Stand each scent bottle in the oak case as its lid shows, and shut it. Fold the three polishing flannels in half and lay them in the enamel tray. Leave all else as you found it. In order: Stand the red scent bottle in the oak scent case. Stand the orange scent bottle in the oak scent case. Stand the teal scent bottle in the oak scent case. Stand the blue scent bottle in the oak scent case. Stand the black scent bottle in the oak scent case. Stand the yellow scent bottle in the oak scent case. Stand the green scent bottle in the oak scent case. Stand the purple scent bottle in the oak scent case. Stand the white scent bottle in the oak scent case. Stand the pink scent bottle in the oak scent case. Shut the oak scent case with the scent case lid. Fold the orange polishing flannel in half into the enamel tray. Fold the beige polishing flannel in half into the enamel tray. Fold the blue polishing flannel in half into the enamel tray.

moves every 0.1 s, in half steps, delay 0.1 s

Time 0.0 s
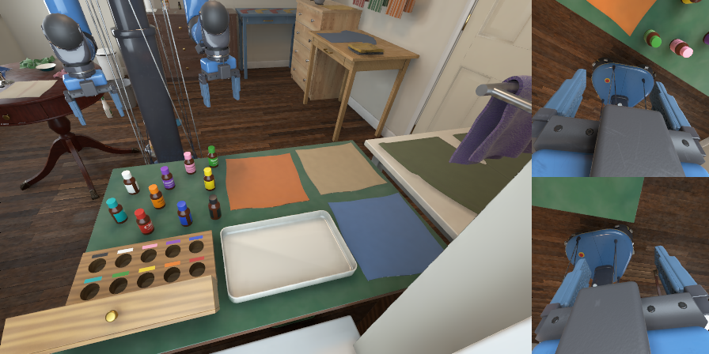C542 R380597417500600500417500444094e342562483 L468591439500600500417500444094e442554511

hold
B501501499
B505504496
B510508492
B515513489
B519517486
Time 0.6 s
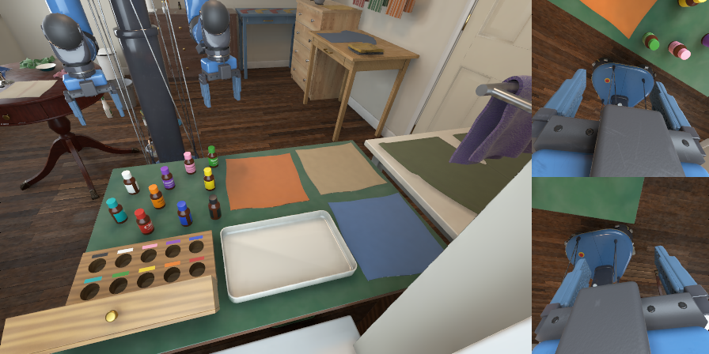C542 R381597416500600500416500445094e344562483 L470590436500600500416500446094e445554509

B523520482
B527523479
B531525477
B533527474
B535529472
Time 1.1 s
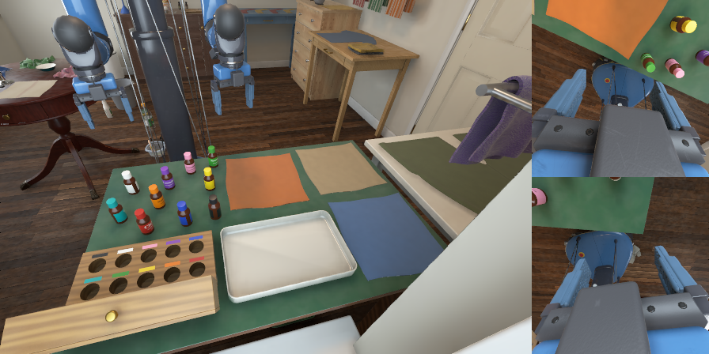C542 R391597410500600500412500452094e357562480 L481590423500600500412500452094e460555499

B537531472
B538531472
B537531471
B537531471
B536530472
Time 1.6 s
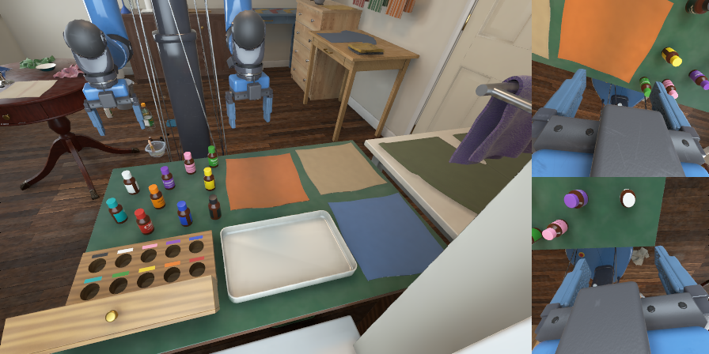C542 R403597401500600500408500462094e377562474 L494591404500600500407500462094e481554482

B534528474
B531526476
B528523478
B525521481
B521518484
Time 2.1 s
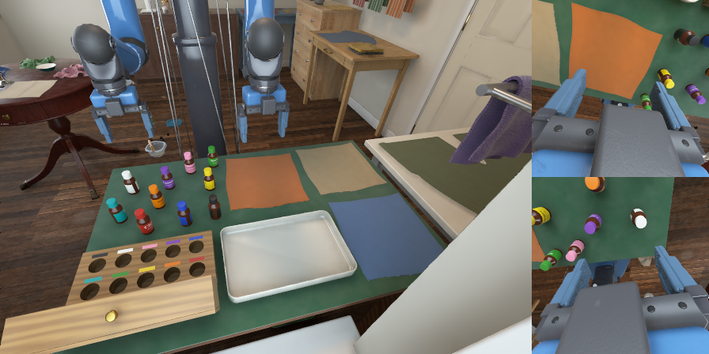C542 R412597392500600500404500471094e393562467 L503591386500600500404500471094e498554464

L498498502 B516514487
B512510491
B507506495
hold
hold
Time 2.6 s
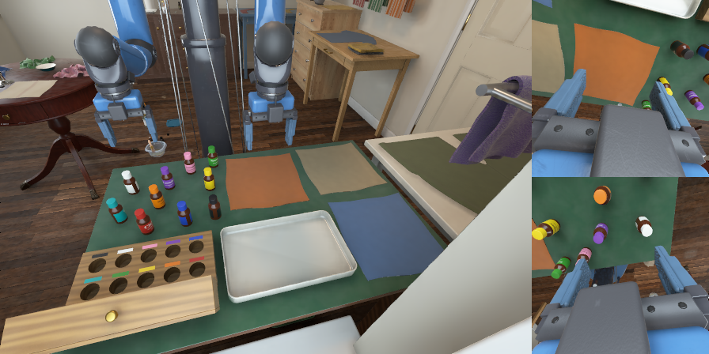C542 R416597388500600500403500474094e401562463 L506591379500600500403500475094e505554456

R498498500 L500498504500504500500
R500498496498500500500 L506498505500508500500
R503498490496500500500 L512500503500512500500
R505496488496500500500 L516502503500518500500
R505494484494500497500 L519500508500526500500
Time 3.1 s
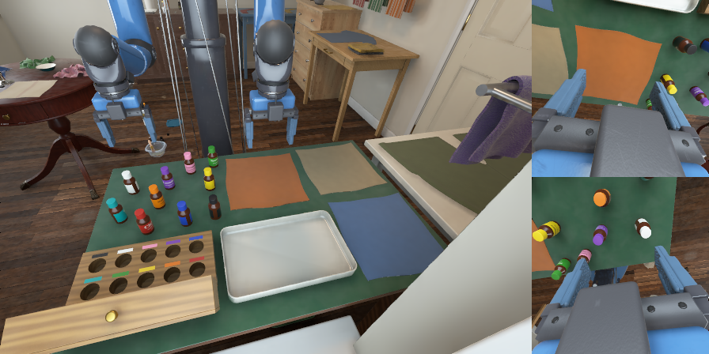C542 R416597386500600498403500474094e401562463 L507591380500600500402500482094e505555456

R506492480494500497500 L521498512500532500500
R504492480492500497500 L523498512500534500500
R504492480492500499500 L523500512500534500500
R504492478492500499500 L523500512500534500500
R506492476492500497500 L523500510500532500500
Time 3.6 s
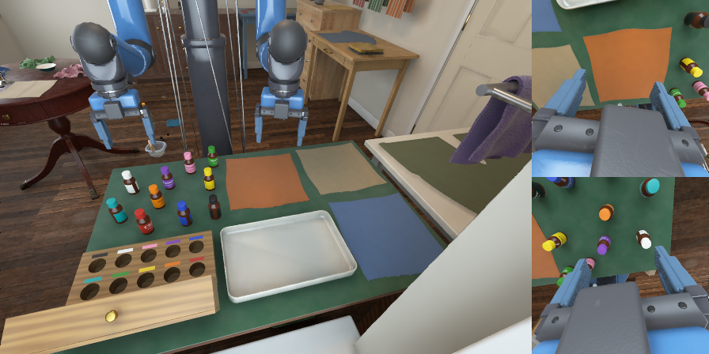C542 R417595381502600492403500474094e401562460 L514591383500600500401500513094e507556459

R506494478492500497500 L525500510500532500500
R506494478492500497500 L525500512500534500500
R506492480492500497500 L523500512500534498500
R504492480492500499500 L523498510500534498500
R504492478492500499500 L523498510500534500500
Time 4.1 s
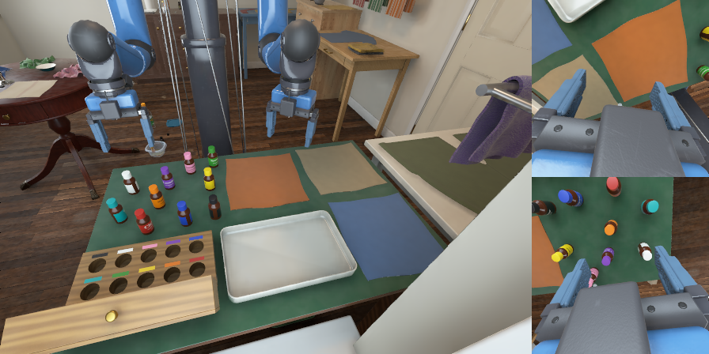C542 R419593375504599485403500474094e402562458 L520591386500600500410500544094e509556461

R506492478492500497500 L525500512500532500500
R506492478492502497500 L525500512500532500500
R504492480494502497500 L523500512500534500500
R504492480494500499500 L523500510500534500500
R506492478492500499500 L523500510500534500500
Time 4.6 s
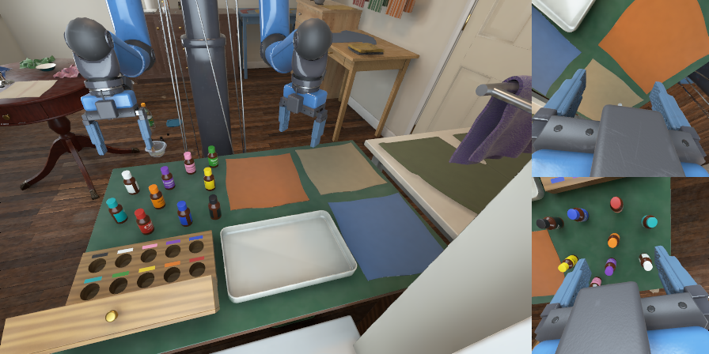C542 R420591369506597478403500475094e402562456 L527591389500600500429500570094e511557463

R506492478492500497500 L525498510500532500500
R506492478492500497500 L525500512500532500500
R504492478492500497500 L523500512500534498500
R504492480492500497500 L523500510500534498500
R504494482494500499500 L521500510500528500500
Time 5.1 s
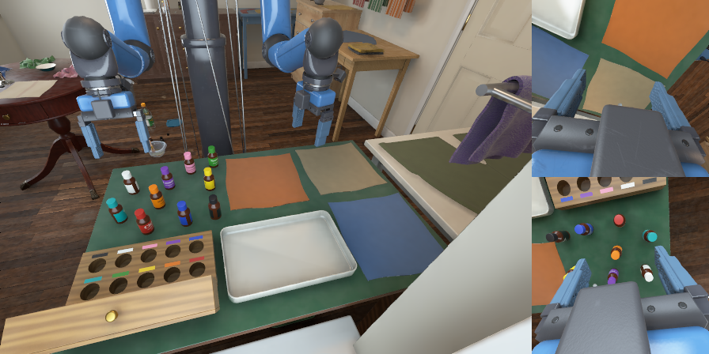C542 R422589363508595471403500475094e403562454 L534591392500600500455500589094e513557465

R503494484494500499500 L517500508500524500500
R503494488 L514500505500520500500
R503496492496500500500 L510500505500514500500
R503498494 L508500505500510500500
R500498496 L504500502500506500500
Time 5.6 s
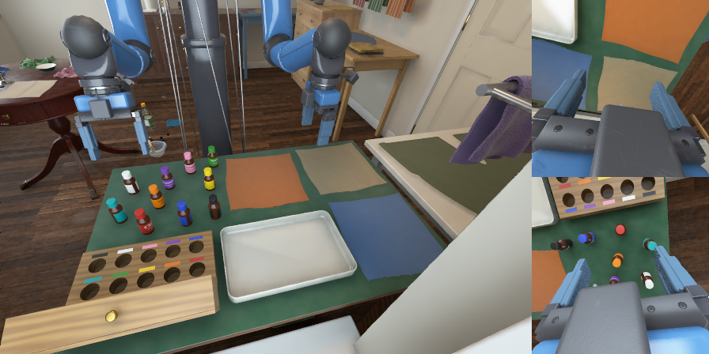C542 R423588360508594467403500475094e403561452 L538591394500600500473500596094e514558466

L502500502
R500500500
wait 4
L500498500
hold
hold
hold
R500502500 L500502500
R500514500e500514502 L500514500e500514500
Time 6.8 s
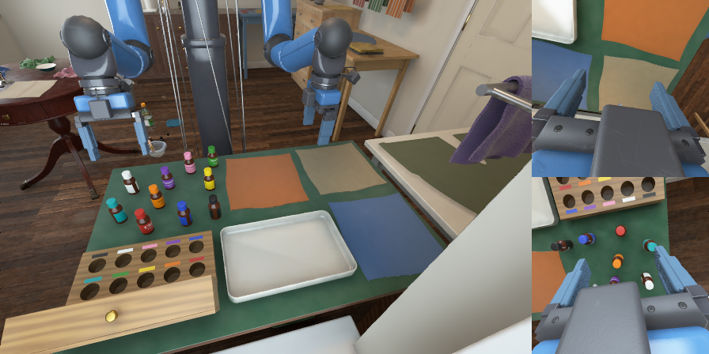C542 R423588359508594467403500475094e403561452 L538591394500600500475500597094e514558466

R500528500e500532502 L500530500e500532500
R500542500e500542502 L500542500e500542502
R500550498e500542504 L500550500e498542504
R500550500e499540506 L500548500e498542504
R500540502e500540504 L500540500e500540502
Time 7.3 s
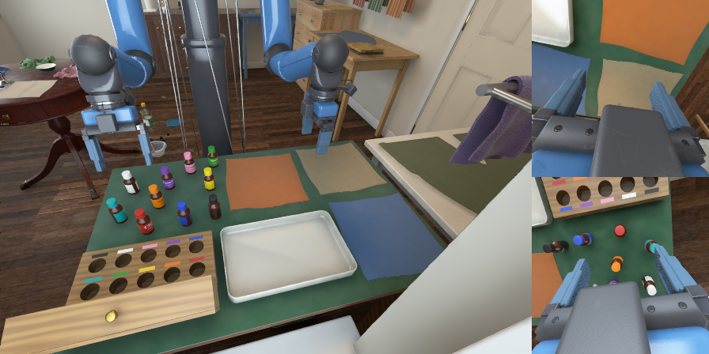C542 R423596359508594467403500475094e403569452 L538598394500600500475500597094e514566466

R500536502e500540502 L500536500e500540500
R500538500e500540500 L500538500e500540500
R500538500e500540500 L500540500e500540502
R500538500e500540502 L500540500e500540502
R500536500e500540500 L498536500e500540500
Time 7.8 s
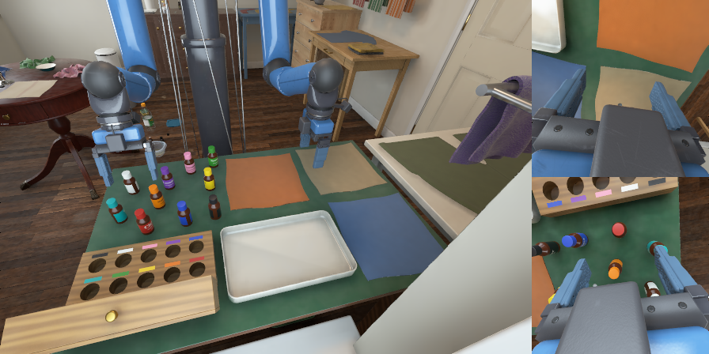C542 R423609359508594467403500475094e403580453 L538611394500600500475500597094e514577466

R500532500e500540498 L498530500e500540498
R500520500e500534496 L500520500e500534498
hold
hold
hold
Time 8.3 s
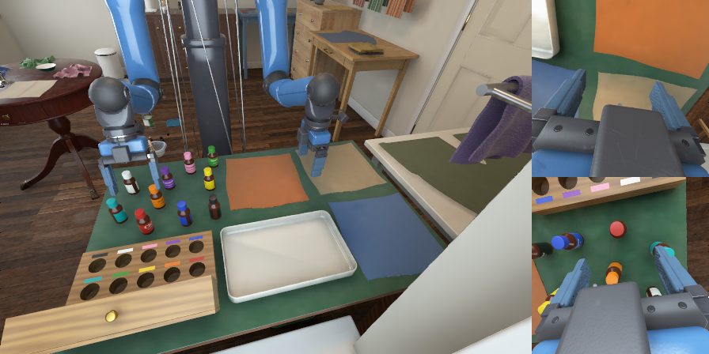C542 R423615359508594467403500475094e403589452 L538618394500600500475500597094e514585466

L500500502
hold
R500502498500500498494
R501504494
R503506486498500500481
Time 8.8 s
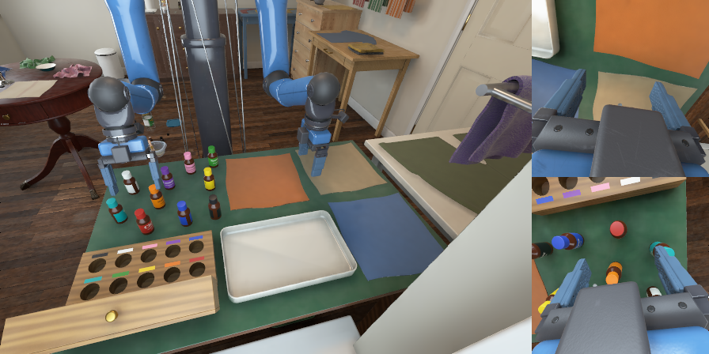C542 R423616359509594467403500475094e403589452 L538618394500600500475500597094e514585466

R506508478
R506512474500500500465
R507514470
R507514468500500500484
R506512474
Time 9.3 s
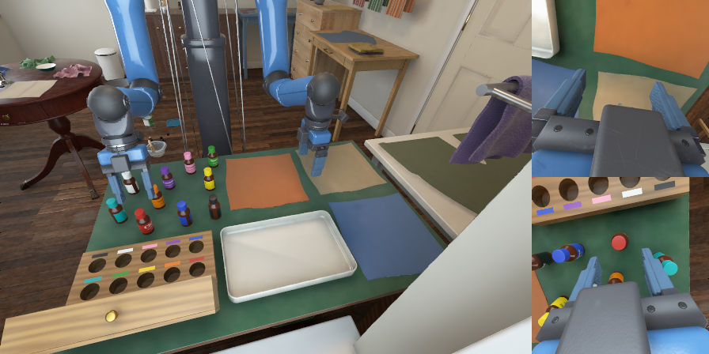C542 R424618353509594467403500475059e404588447 L538618394500600500475500597094e514585466

R506508482500500500496
R503504488
R501502492
hold
R500500500
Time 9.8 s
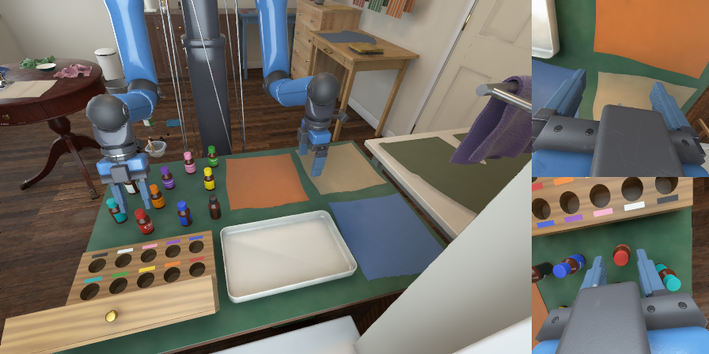C542 R425620348509594467403500475046e405587443 L538618394500600500475500597094e514585466

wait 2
R500506500
R500514498
R502522498
R502524498
R500522498
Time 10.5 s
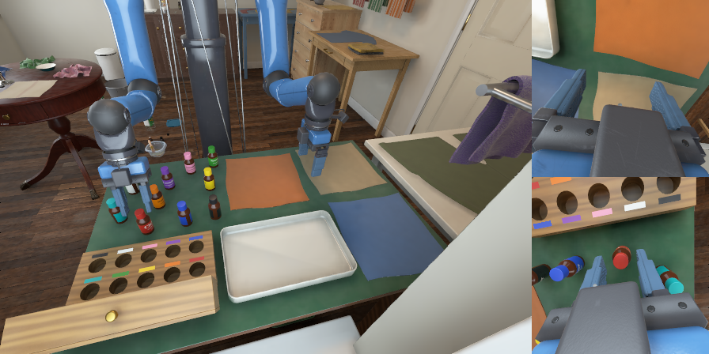C542 R426624348509594467403500475046e405587443 L538618394500600500475500597094e514585466

R500516498
R500510498
R500506500
R500504500
R500502500500502502500
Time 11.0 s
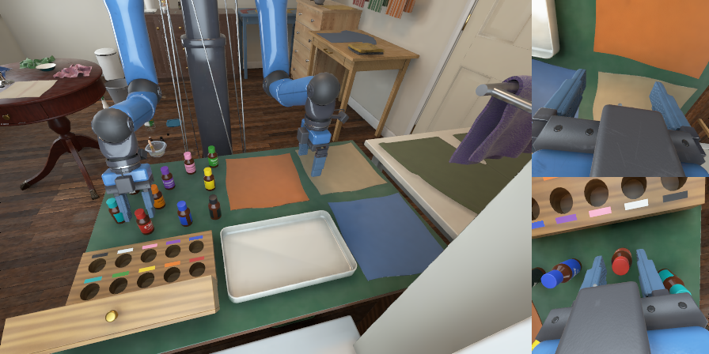C542 R426628347509594467403500475046e405587444 L538618394500600500475500597094e514585466

hold
R500498500500500500500
hold
R500498500500500500460
R500500500500500500460
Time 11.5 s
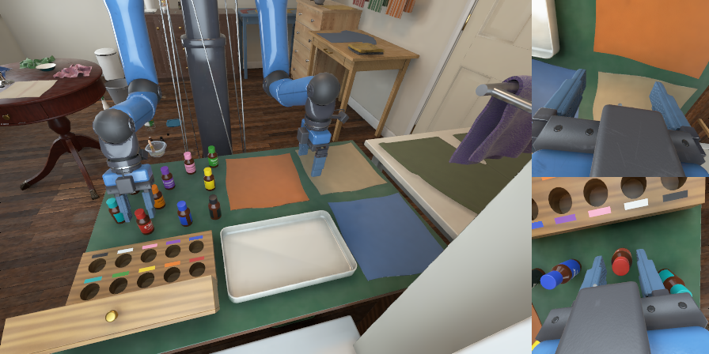C542 R426628347508594467403500475046e405587444 L538618394500600500475500597094e514585466

R500500500500500500460
R500500500500500500460
R500500500500500500473
hold
hold
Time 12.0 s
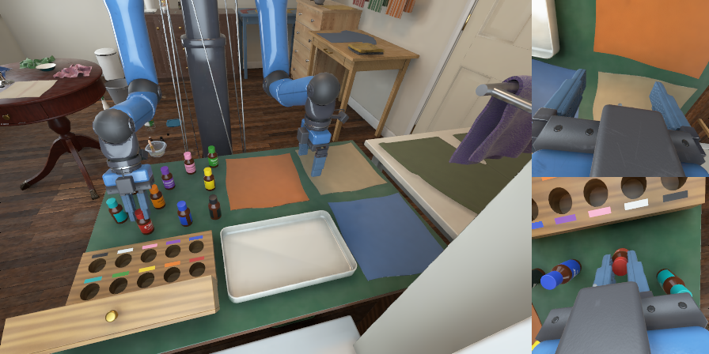C542 R426628347508594467403500475021e405587444 L538618394500600500475500597094e514585466

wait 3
R500490500
R500480500
R500468500
R502456500
R509442495
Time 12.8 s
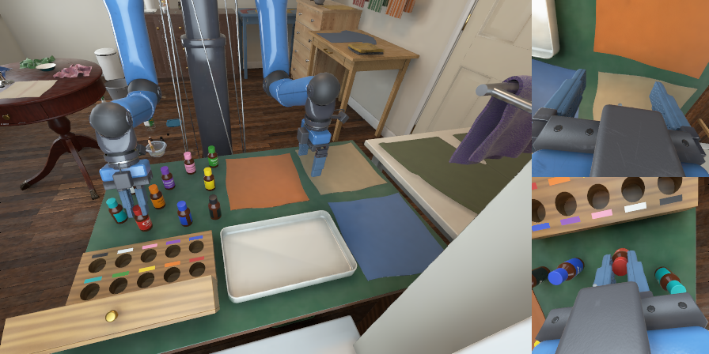C542 R426623347508594467403500475021e405587443 L538618394500600500475500597094e514585466

R517436485
R537450471
R554470461
R560486455
R562494453
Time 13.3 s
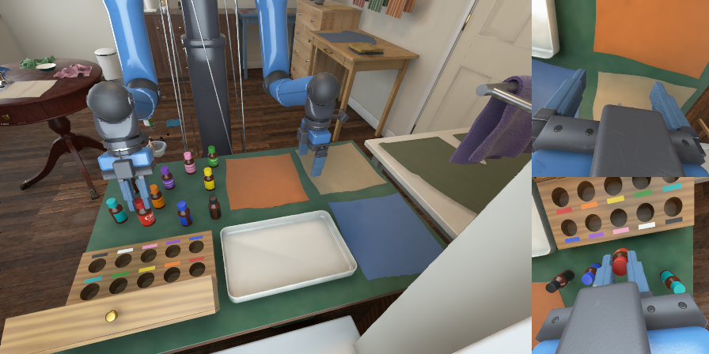C542 R433611341508594467403500476021e409583433 L538618394500600500475500597094e514585466

R562498453
R562498453
R562498453
R563498451
R563498451 L500500500
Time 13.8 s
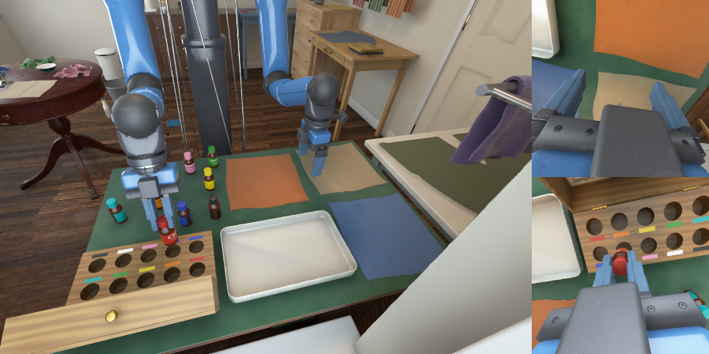C542 R453611327508594467403500476021e418575420 L538618394500600500475500597094e514585466

R560500455
R550508462
R539516471
R524524482
R513526491
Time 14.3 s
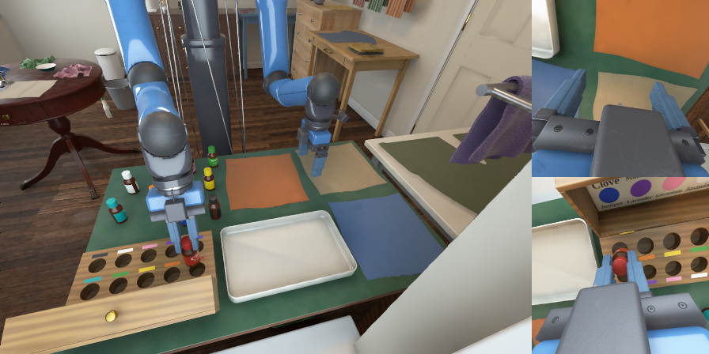C542 R466613316508594467403500476021e427565408 L538618394500600500475500597094e514585466

R504522496
R500514500
hold
R500502500
hold
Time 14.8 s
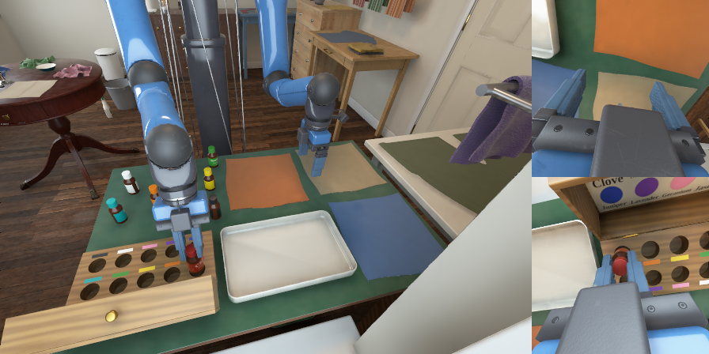C542 R467618316508594467403500475021e428563407 L538618394500600500475500597094e514585466

hold
hold
R500504502
R500508502
R500510502
R500510500
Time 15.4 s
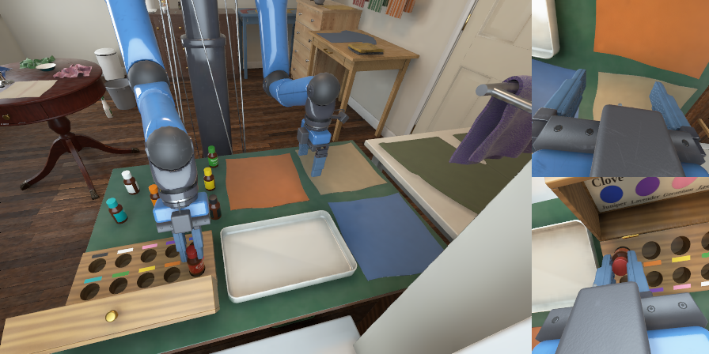C542 R467619316508594467403500475021e428563407 L538618394500600500475500597094e514585466

R500510500
R500510500
R498510502
R498510502
R500510500
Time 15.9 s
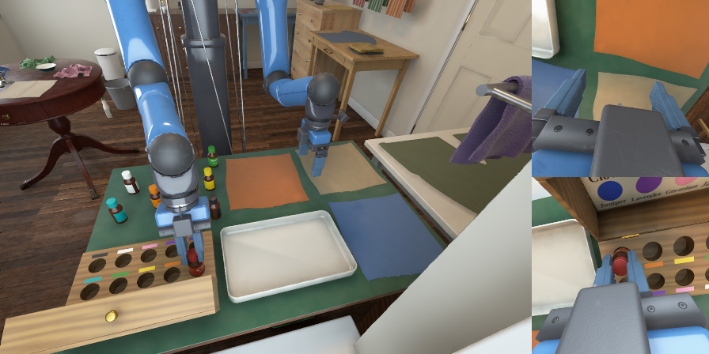C542 R467622316508594467403500475021e428563407 L538618394500600500475500597094e514585466

R500510500
R500510500
R500510500
R500508500
R500510502
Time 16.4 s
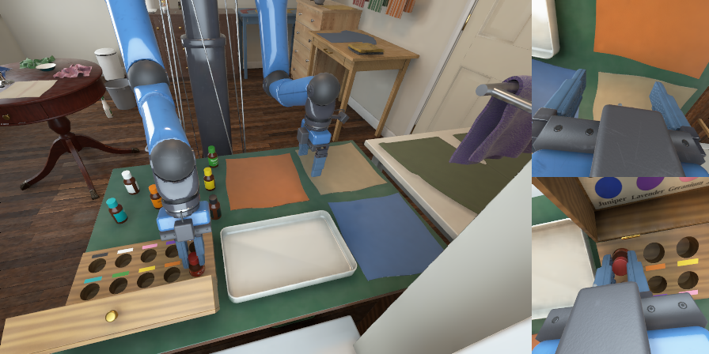C542 R467626315508594467403500475021e428563407 L538618394500600500475500597094e514585466

R500510502
R500498500
hold
hold
hold
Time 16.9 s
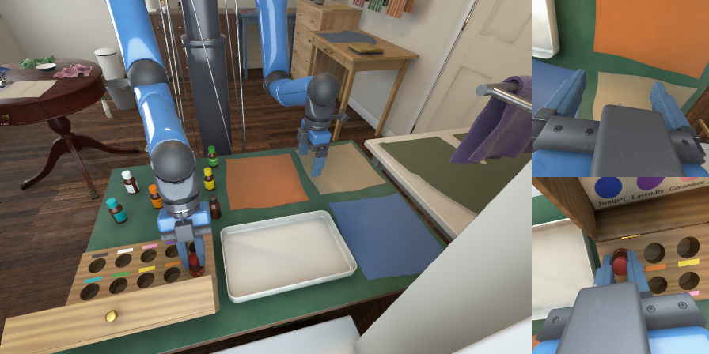C542 R467626315508594467403500475021e428563407 L538618394500600500475500597094e514585466

hold
hold
R500500502498500500525
hold
hold
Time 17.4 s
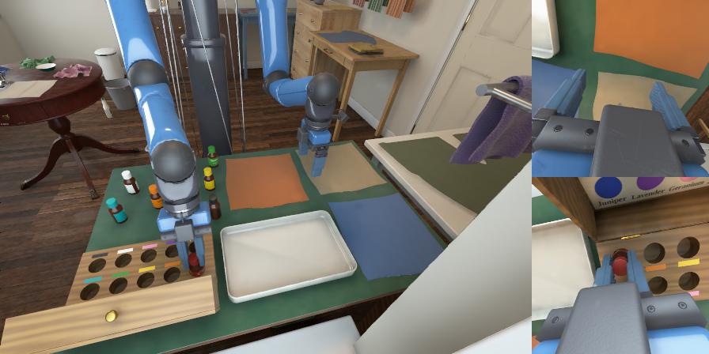C542 R467626316508594466403500475021e428563407 L538618394500600500475500597094e514585466

hold
hold
hold
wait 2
R500490500
R500478500
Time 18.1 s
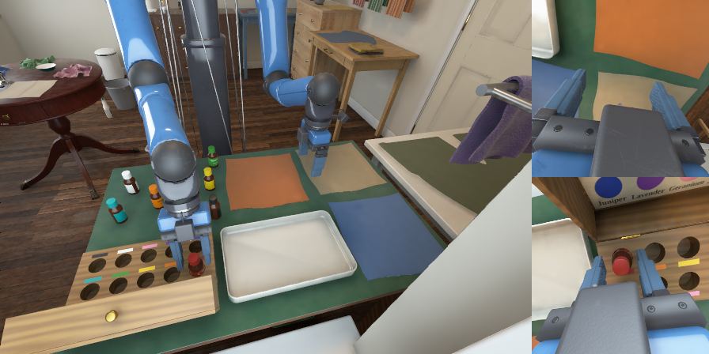C542 R467626316508594466403500475046e428563407 L538618394500600500475500597094e514585466

R498462502
R493452509
R475458534
R457474558
R445488571502498500500
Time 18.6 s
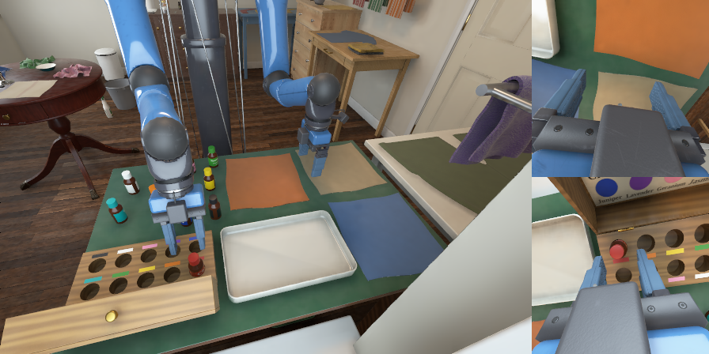C542 R464616321508594466403500475046e426567411 L538618394500600500475500597094e514585466

R443496575
R443502577
R443502577
R443502577
R441502577
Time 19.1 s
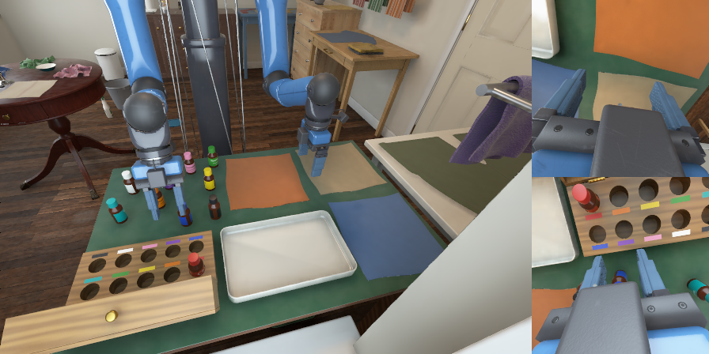C542 R448615341509594466403500475046e415581430 L538618394500600500475500597094e514585466

R441502577
R443502577
R443502575
R445504573
R456514560
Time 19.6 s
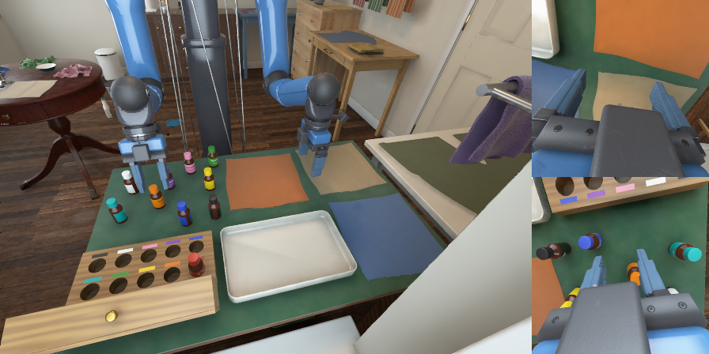C542 R434615360509594466403500475046e405589451 L538618394500600500475500597094e514585466

R468524541
R482526522
R493522509
R498514502
hold
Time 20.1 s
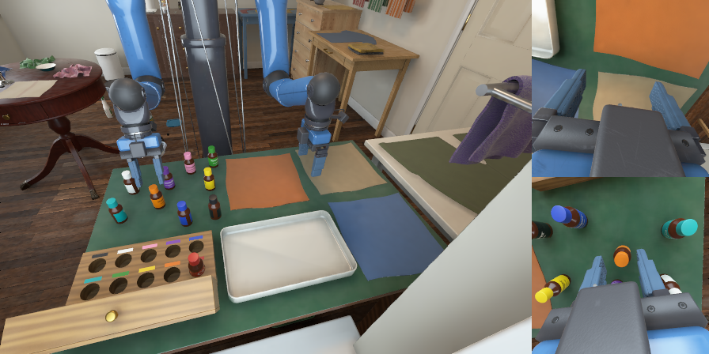C542 R426620370509594467403500475046e401590463 L538618394500600500475500597094e514585466

hold
hold
R500514500
R500528498
R500530498500502500500
R500522498
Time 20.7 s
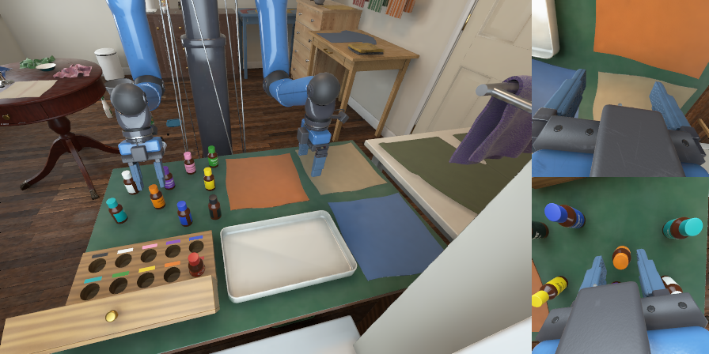C542 R426624370508594467403500475046e401590464 L538618394500600500475500597094e514585466

R500516500
R500508500
R500504500
hold
hold
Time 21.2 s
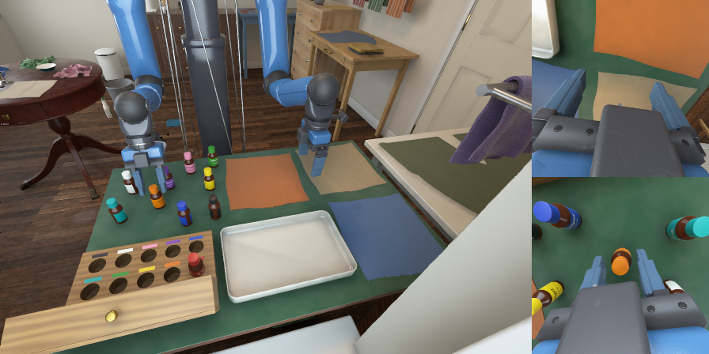C542 R426628370508594467403500475046e401590464 L538618394500600500475500597094e514585466

R500500500500500500460
R500500502500500500460
R500498502500500500460
R500498500
R500500500500500500460
R500500500500500500472
hold
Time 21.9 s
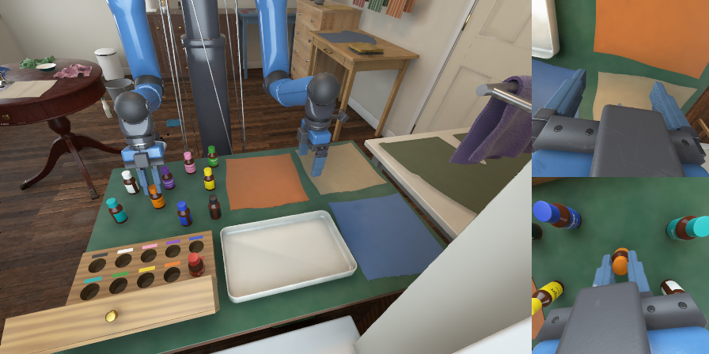C542 R426628370508594467403500475022e401590464 L538618394500600500475500597094e514585466

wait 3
R500492500
R500480500
R500466500
R502452498
R505440490
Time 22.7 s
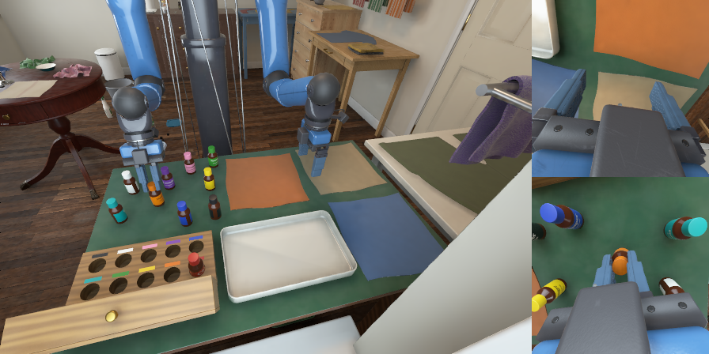C542 R426625370508594467403500475021e401590463 L538618394500600500475500597094e514585466

R510434477
R522450456
R532474437
R535490427
R535496425
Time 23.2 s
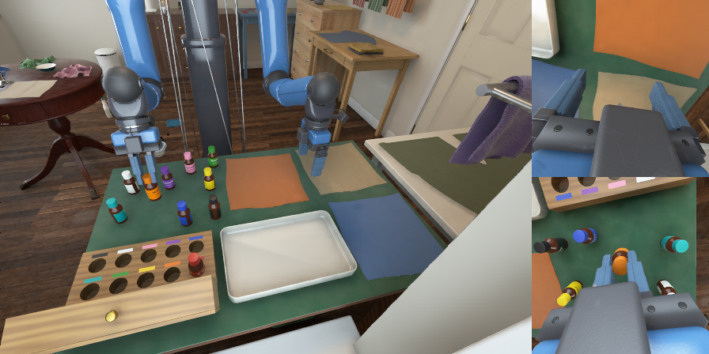C542 R431611360508594467403500476021e405588450 L538618394500600500475500597094e514585466

R535498427500500498500
R535498427
R535498427
R537500427
R537500425
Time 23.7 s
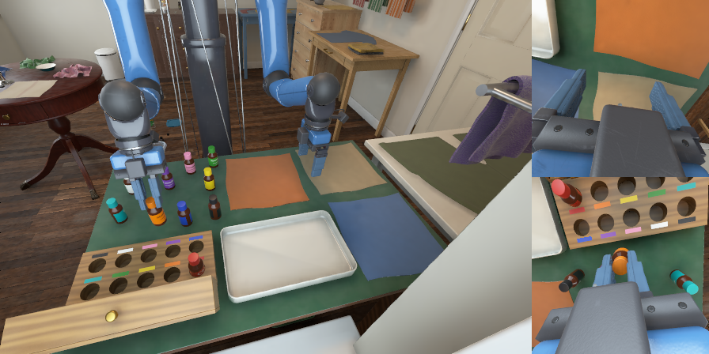C542 R441610340509594468403501476021e412582430 L538618394500600500475500597094e514585466

R535498425
R535498427
R535500429
R529508440
R522516454
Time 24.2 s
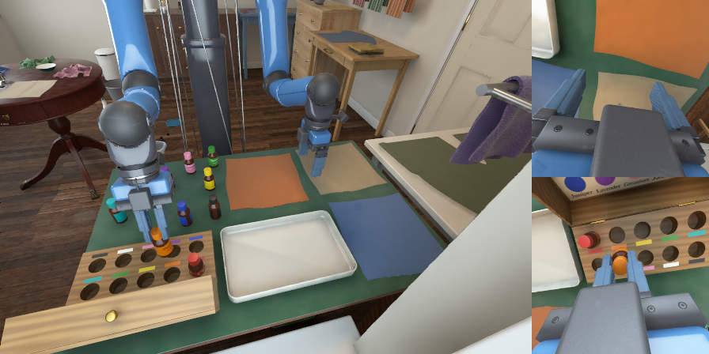C542 R451611319508594468403500476021e419570412 L538618394500600500475500597094e514585466

R514524473
R507528489
R502524498
R500516500
hold
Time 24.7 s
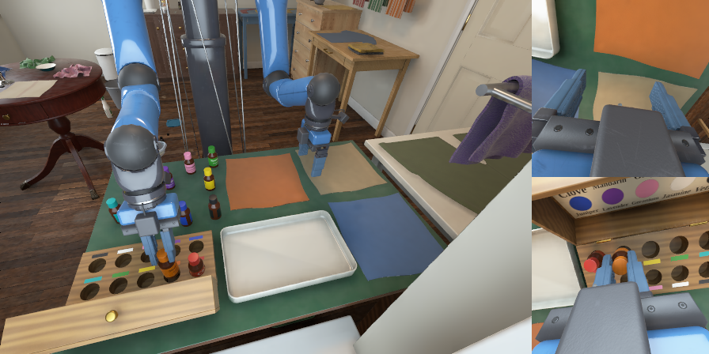C542 R454617312509594467403500476021e422565406 L538618394500600500475500597094e514585466

hold
hold
R498502502
R498504502500498502500
R498506502
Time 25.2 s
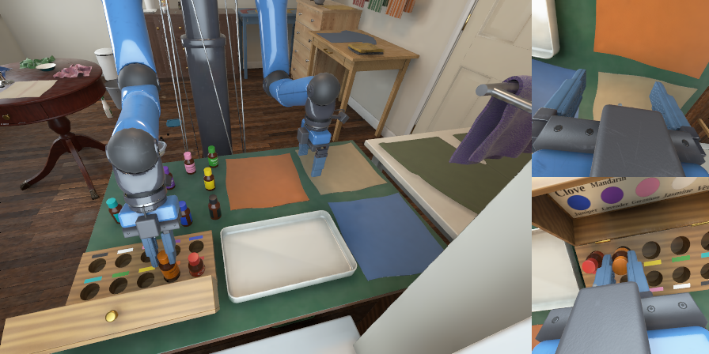C542 R454618312509594467403500475021e422565407 L538618394500600500475500597094e514585466

R500508502498500500500
R500510500
R500508500
R500506500
R500508502
